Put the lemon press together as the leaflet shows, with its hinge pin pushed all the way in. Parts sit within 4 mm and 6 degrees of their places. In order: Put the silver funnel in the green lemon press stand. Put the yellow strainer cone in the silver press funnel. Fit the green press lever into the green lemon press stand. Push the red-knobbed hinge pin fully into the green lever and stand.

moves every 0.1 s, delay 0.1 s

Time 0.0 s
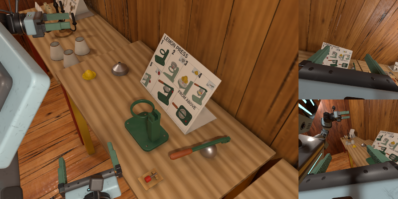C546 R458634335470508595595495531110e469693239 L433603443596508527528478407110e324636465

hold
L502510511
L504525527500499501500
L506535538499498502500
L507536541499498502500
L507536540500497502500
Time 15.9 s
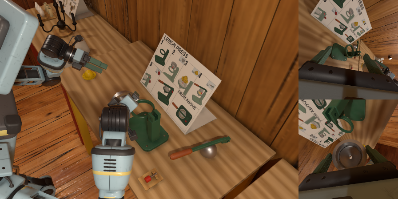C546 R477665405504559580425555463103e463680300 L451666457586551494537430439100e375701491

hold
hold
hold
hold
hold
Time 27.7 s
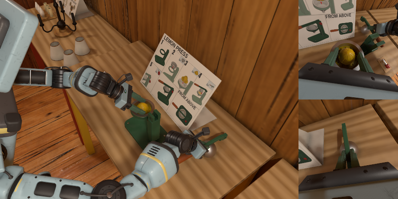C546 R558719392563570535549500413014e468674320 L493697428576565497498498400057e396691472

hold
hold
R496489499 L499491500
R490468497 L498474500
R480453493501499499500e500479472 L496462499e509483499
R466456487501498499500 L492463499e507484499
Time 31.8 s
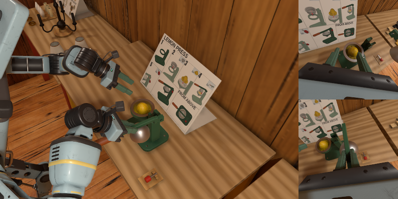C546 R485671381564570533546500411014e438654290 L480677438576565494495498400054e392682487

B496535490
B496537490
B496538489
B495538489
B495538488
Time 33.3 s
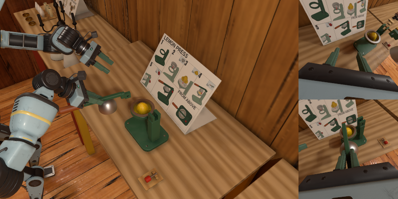C546 R453671415567570525535500406014e395654330 L455677473574565485482498402054e374682532

B497526492
B497524493
B497521494
B498518495
B498515495
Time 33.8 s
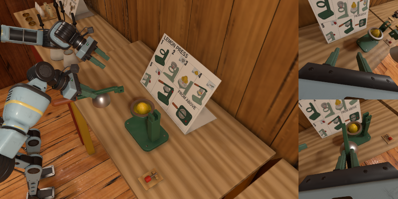C546 R446671424568570523532500405014e385654341 L450677481574565483479498402054e370682542

B499512496
B499509497
B499506499
hold
hold
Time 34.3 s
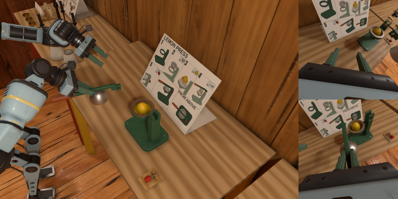C546 R443671427568570522531500405014e381654345 L448677485574565482478498402054e369682547

hold
hold
hold
R517493507499508501500
R535488513499516502500
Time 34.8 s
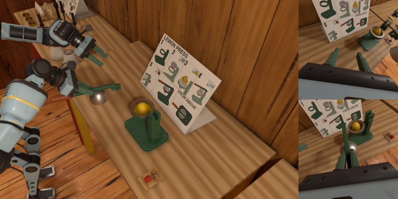C546 R443671427568570522531500405014e381654345 L448677485574565482478498402054e369682547

R542486518499519502500
R541486517499519502500
R539485516499519502500e528486549
R538486514499519502500
R535489513498519501500
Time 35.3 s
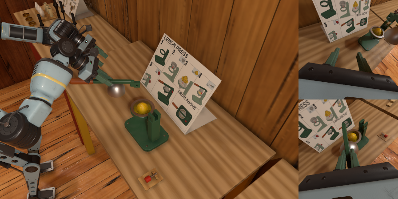C546 R464665435567574497498498400014e400650369 L448677485574565482478498402054e369682547

R532493511498519500500
R528496508499519499500
R524499505500519499500
R520503503500519499500
R517507501499520498500
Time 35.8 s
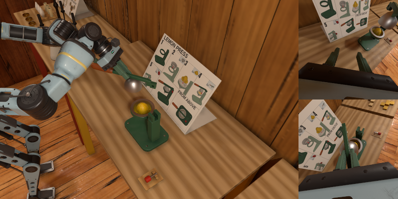C546 R481662439561575472463496407014e408645392 L448677485574565482478498402054e369682547

R513511498499520497500
R509514496499519497500e500496524
R507515494499519497500e499497523
R506514493500518496500e501502524
R504513495500516497500
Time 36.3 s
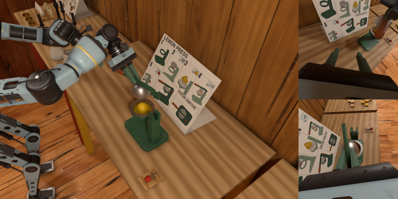C546 R488669437549572451431497427014e409644408 L448677485574565482478498402054e369682547

R503511496499513498500
R502507497499509498500
R501504498499505498500
R500501499500503499500
R500501500500502500500
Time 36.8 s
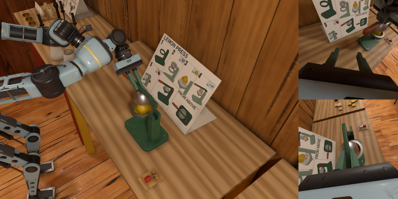C546 R489675435541570441417500444014e409647417 L448677485574565482478498402054e369682547

hold
hold
hold
hold
R500501493499501499500
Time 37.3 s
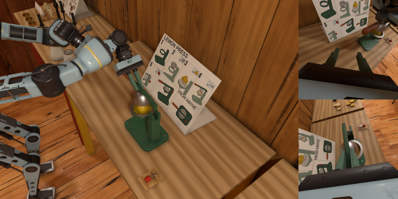C546 R490676435539570440416500445014e409647419 L448677485574565482478498402054e369682547

R500504488498502499500
R500507490498502500500e500500494
R500507497e499498498
R500506500
R499505501
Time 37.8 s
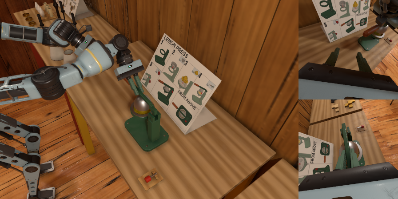C546 R490679431538568438415499447014e409647416 L448677485574565482478498402054e369682547

R499503500
hold
hold
R499499500
R499497499
R499494499
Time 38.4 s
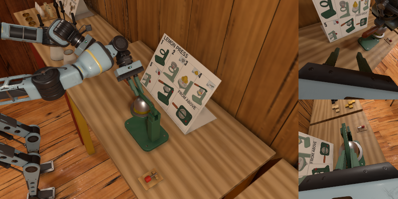C546 R490680431539567437415499447014e410648416 L448677485574565482478498402054e369682547

R499493500
R499495501
R499499501
R499503500
R500505500
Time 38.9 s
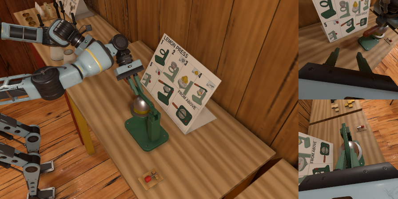C546 R489679431538569438415499447014e409647416 L448677485574565482478498402054e369682547

hold
hold
R499498501
hold
R499499500
R499504500
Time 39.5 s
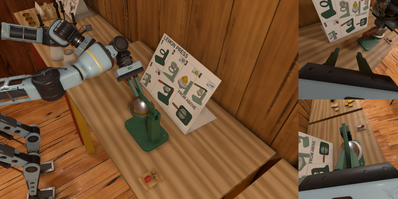C546 R489681431538568438415499447014e410648416 L448677485574565482478498402054e369682547

R500510499
R500513499
R500512500
R500506500
hold
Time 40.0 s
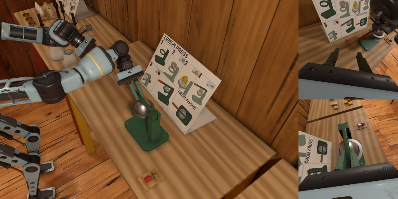C546 R490686431538568438415499447014e410651415 L448677485574565482478498402054e369682547

hold
hold
R499501500500500500520
hold
hold
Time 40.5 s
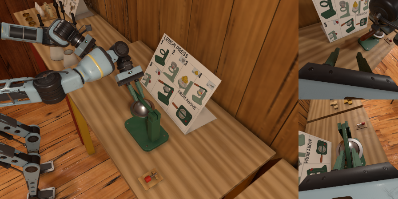C546 R489687431538568438415500447029e410651415 L448677485574565482478498402054e369682547

hold
R501491498500498500500
R501475495500496500500
R502470489500491499500
R503481484500486499500
